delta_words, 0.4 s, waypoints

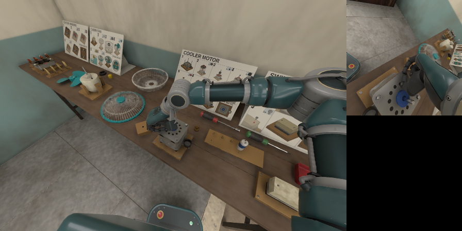R -58 446 292, 13 99 2, -99 12 11, 0, tips 16 37 105, 21 56 108, 6 44 64, -10 41 58, -21 40 52. Base. Camera 560, 0 76 65, 100 0 0

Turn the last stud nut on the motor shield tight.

R right 2 down 1 near 1 tipaway 5 cw 37t504510495i500488492m500501499r499502498l500500499 B500500500
